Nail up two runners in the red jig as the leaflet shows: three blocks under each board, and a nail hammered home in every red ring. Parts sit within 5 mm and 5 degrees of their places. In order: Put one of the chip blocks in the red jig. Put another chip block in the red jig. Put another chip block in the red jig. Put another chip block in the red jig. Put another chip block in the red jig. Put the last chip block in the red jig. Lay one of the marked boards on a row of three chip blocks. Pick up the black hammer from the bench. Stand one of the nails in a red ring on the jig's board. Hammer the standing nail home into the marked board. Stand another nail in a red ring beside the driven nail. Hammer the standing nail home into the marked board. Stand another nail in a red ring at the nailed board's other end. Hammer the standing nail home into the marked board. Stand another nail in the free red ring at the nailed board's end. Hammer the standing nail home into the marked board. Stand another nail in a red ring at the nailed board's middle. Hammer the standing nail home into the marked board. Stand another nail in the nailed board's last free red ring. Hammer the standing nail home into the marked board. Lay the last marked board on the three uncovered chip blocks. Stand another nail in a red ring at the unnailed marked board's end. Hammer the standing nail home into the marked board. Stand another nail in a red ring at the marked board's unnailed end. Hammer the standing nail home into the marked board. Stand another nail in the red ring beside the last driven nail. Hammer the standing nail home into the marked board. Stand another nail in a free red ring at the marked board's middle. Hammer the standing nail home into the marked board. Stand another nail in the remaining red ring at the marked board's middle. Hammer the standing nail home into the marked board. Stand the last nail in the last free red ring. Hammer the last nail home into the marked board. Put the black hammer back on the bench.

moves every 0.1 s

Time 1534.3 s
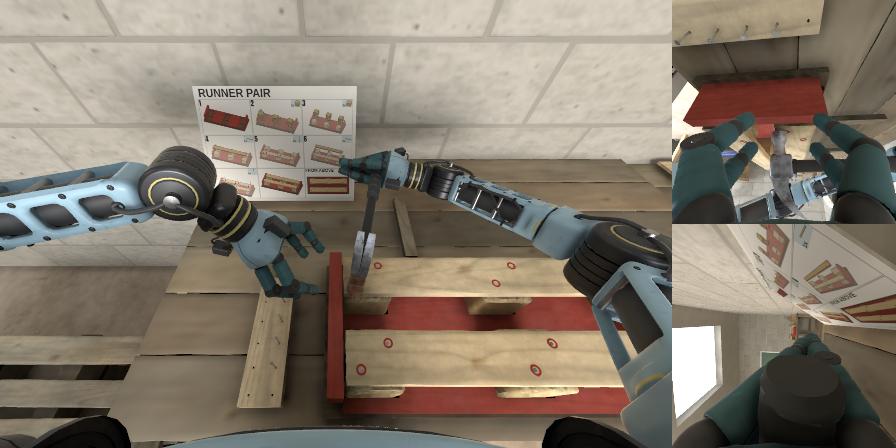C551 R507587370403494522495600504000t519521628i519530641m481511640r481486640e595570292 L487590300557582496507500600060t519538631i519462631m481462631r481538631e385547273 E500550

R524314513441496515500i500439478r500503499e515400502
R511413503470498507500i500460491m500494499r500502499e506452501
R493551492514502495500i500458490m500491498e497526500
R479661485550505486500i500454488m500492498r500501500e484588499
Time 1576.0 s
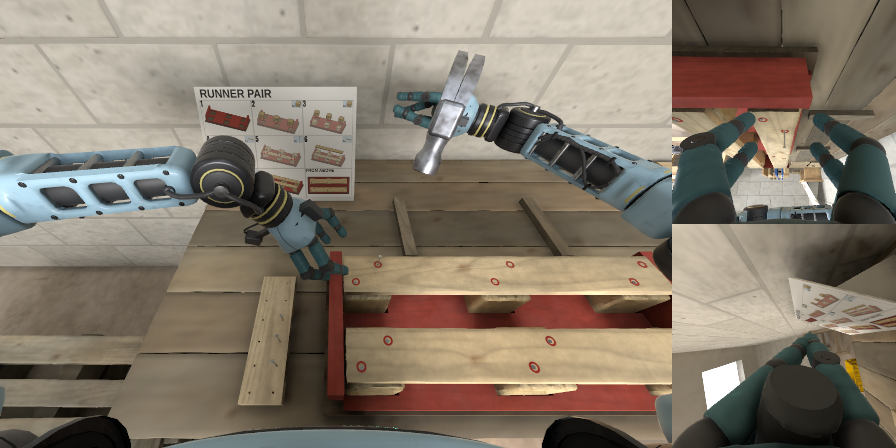C551 R535565382409495541490599489000t519520629i519529641m481511640r481489640e607553286 L498590309557582502498500600059t519538631i519462631m481462631r481538631e394542284 E500550

R482627491538505481500m500498500e484566502
R499498496498501500500i500442480e502499499
R516379503463497517500i500440478r500499500e515437500
R525319507444495526500i500442480m500501500e510409501
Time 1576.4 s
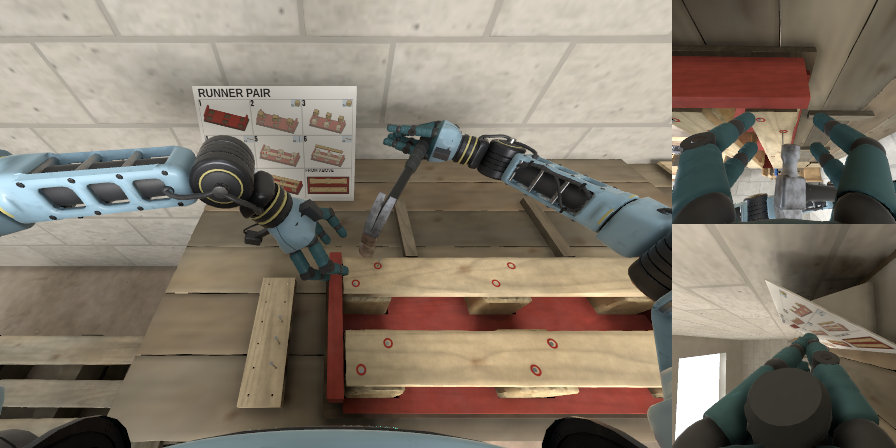C551 R535564381409495541490599491000t519520629i519529641m481522641r481489640e607561285 L498590309557582501498500600059t519538631i519462631m481462631r481538631e394542283 E500550

R518373503457496520500i500441478m500492499e502435501
R499499496495500501500m500491499e500497500 Le501501501
R482620492532504483500m500490499e496558500
R474682490554506473500e482592503
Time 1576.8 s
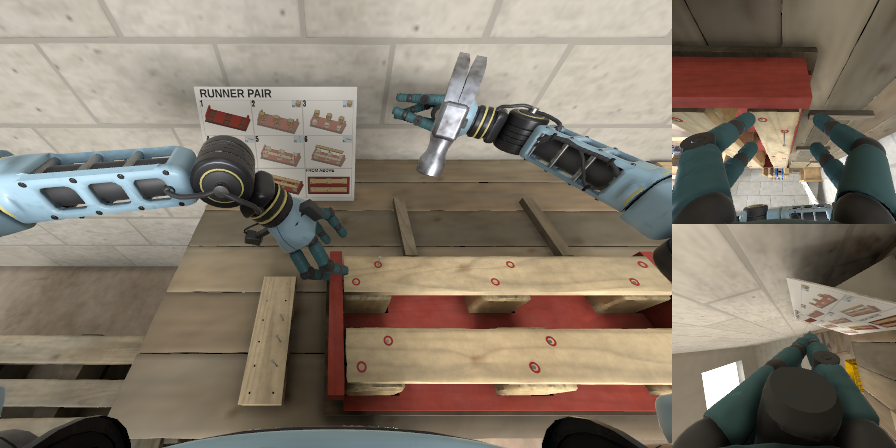C551 R535566381409495541490599489000t519520629i519529641m481512640r481488640e608553286 L498590309557582501498500600059t519538631i519462631m481462631r481538631e394542284 E500550

R483626490539504481500m500498499e484566500
R500497496498501500500m500501500e502500499
R515379503463498516500i500442480m500499500e517437498
R523319507446497525500i500440478e512410500
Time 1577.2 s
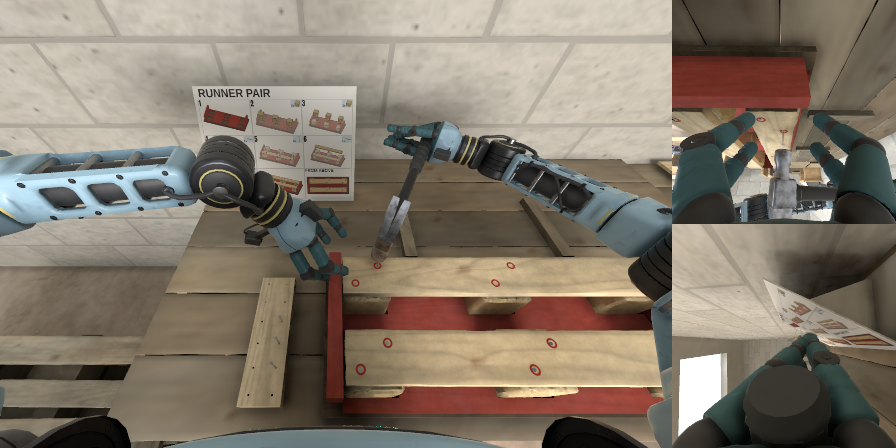C551 R535565381409495541490599490000t519520629i519529641m481523641r481487640e607561285 L498590309557582501498500600059t519538631i519462631m481462631r481538631e394542283 E500550

R516373504i500449484m500493499e503437501
R500499496495500500500i500454488e500497500 Le501502501
R483620492533503482500i500452487m500492499e494556503
R475682490554506473500i500449485m500495499e481592504
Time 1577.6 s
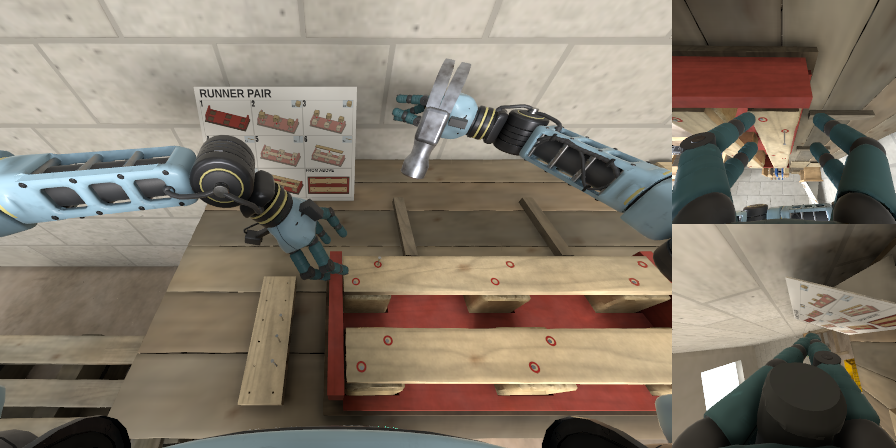C551 R535566381409496541491599489000t519522628i519531641m481513640r481488640e608553286 L498590309557582502498500600059t519538631i519462631m481462631r481538631e394542284 E500550

R482625490539505481500i500446484m500498500e484566502
R500498496498501501500i500444483m500497500e502500498
R516379503463497517500i500442481m500497499e516437499
R525319507444495526500e511407500
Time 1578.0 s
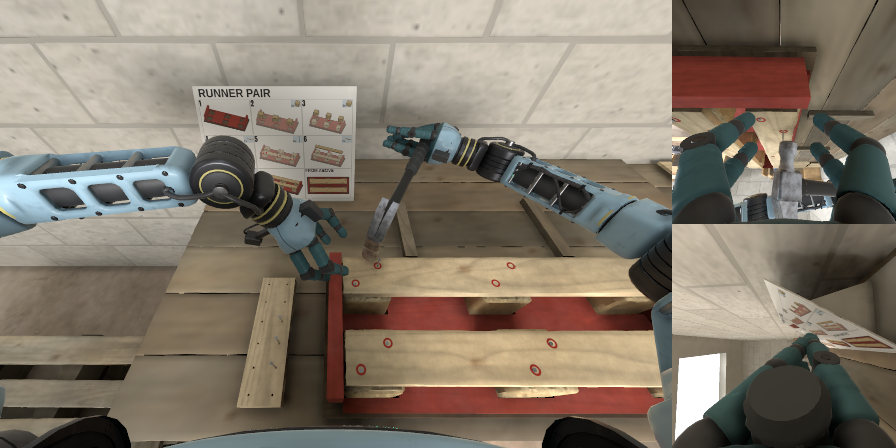C551 R535565381409494541490599491000t519520629i519529641m481521641r481488640e607561285 L498590309557582501498500600059t519538631i519462631m481462631r481538631e394542283 E500550

R517372503458496520500i500441478m500491499e503436501
R499499496495500500500i500440478m500493499e500498500 Le501501501
R482620492532503483500i500442480m500495499e494559502
R475683490553505473500i500440478m500494499e481593502
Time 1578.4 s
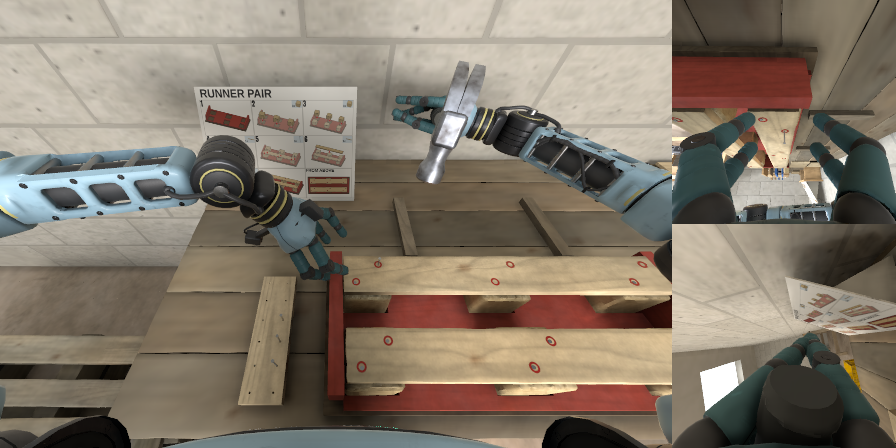C551 R535567381409496541491599490000t519521629i519529641m481512640r481488640e608554286 L498590309557582502498500600059t519538631i519462631m481462631r481538631e394543284 E500550

R483626490538504481500i500442480m500497500e484566500
R500498496499502500500i500440478m500498500e503500498
R514379503463498517500i500442480e517438498
R523318507446496526500i500440478r500501500e512409499
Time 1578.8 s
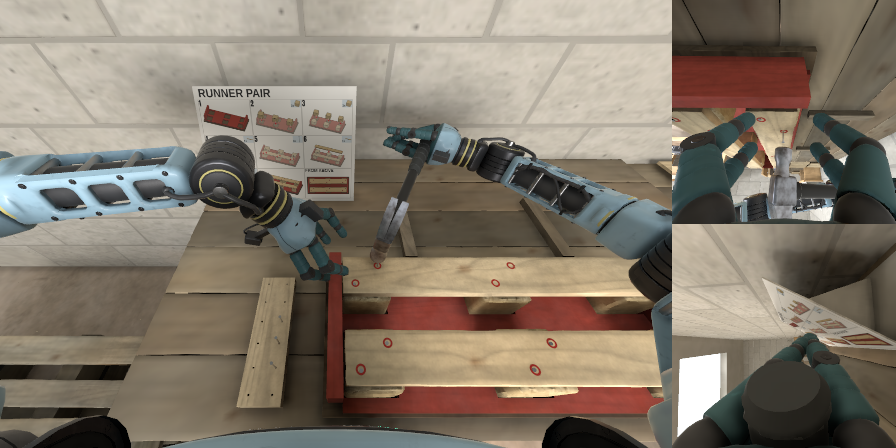C551 R535566380409495541490599490000t519520629i519529641m481521641r481487640e607562285 L498590309557582501498500600059t519538631i519462631m481462631r481538631e394542283 E500550

R517372504459497519500i500455488m500496499r500501500e504436499
R500498497496501500500i500460491m500492499e500496500 Le502501501
R483620492533504482500i500458490m500494499e495558500
R475683490554506473500m500495499e480593504
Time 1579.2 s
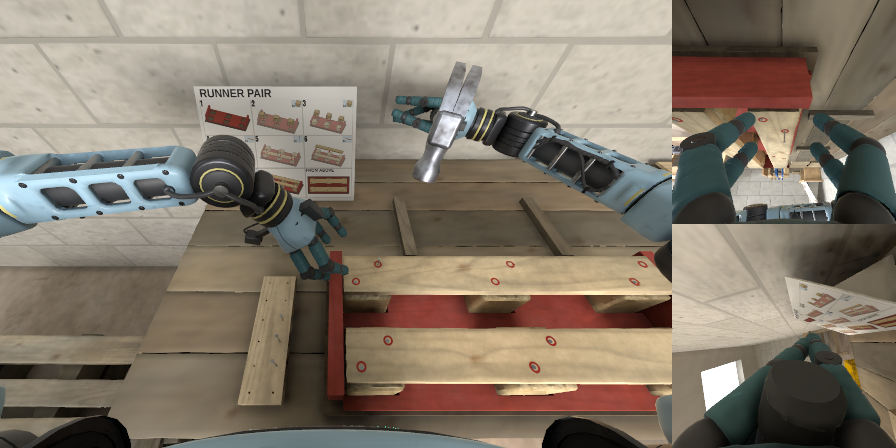C551 R534567381409495541490599490000t519522628i519532641m481512640r481488640e608554286 L498590309557582502498500600059t519538631i519462631m481462631r481538631e394542284 E500550

R482626490538505481500i500451488e484566500
R499498496498501500500i500450488m500496499e502500499
R511422501474498510500i500446485e514458498
R513440503476499506500e509461503
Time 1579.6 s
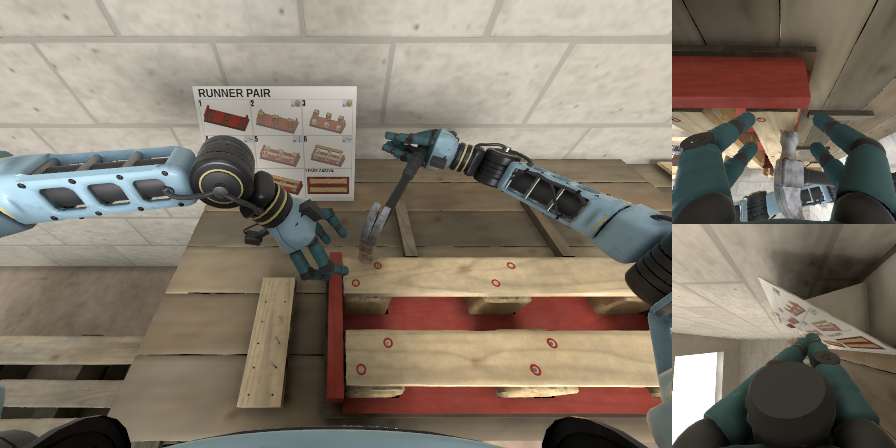C551 R533577380409495542495600501000t519521628i519531641m481518641r481488640e607563284 L498590309557582501498500600059t519538631i519462631m481462631r481538631e394542283 E500550

R507488502485499501500i500443482m500496500e499484505
R503511503i500441480m500496500e496499504
R500506502497500499500i500439479m500492499e497501503
R499499499i500439478m500486498e499499501
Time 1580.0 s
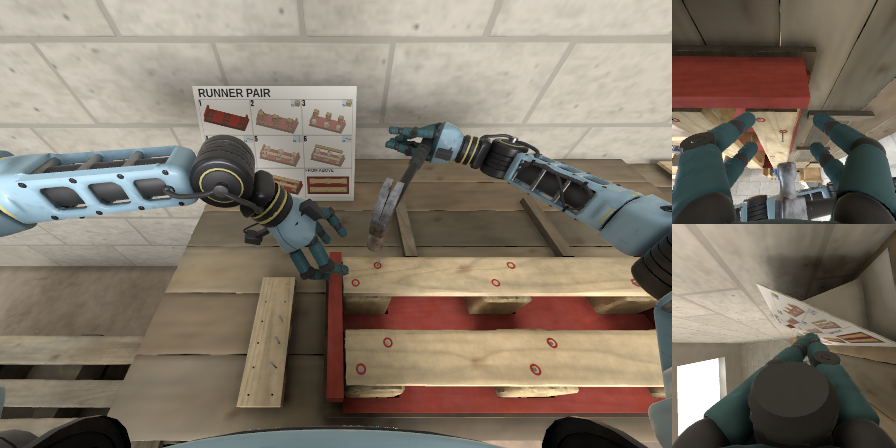C551 R535575381409499542496600492000t519521628i519530641m481521641r481488640e607560285 L498590309557582501498500600059t519538631i519462631m481462631r481538631e394542283 E500550

Rm500486498e499498502
Rm500485497e499498501
Rm500485497e498498503
Re499496501
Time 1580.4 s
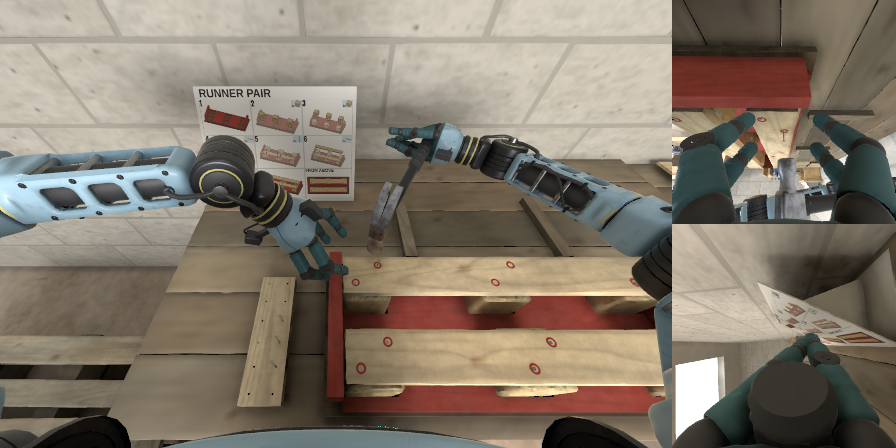C551 R535575381409499542496600493000t519521628i519530641m481514640r481488640e607560285 L498590309557582501498500600059t519538631i519462631m481462631r481538631e394542283 E500550

hold
Rm500489498
Rm500488497
R499491498495500503500
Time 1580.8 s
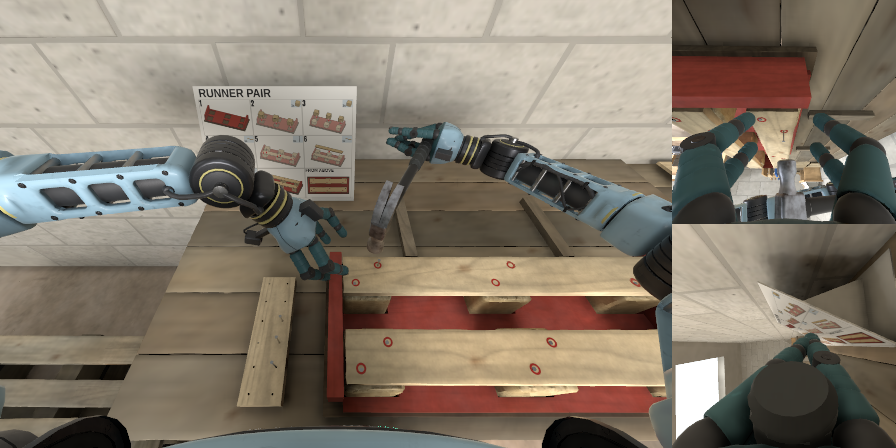C551 R535574381409499542496600493000t519521628i519530641m481512640r481488640e607560285 L498590309557582501498500600059t519538631i519462631m481462631r481538631e394542283 E500550

R499477499495500506500m500487497e500494501
R504436502484499513500m500487497e502475501
R514379506464497521500e499443503
R512400503468497517500m500487497e499452503
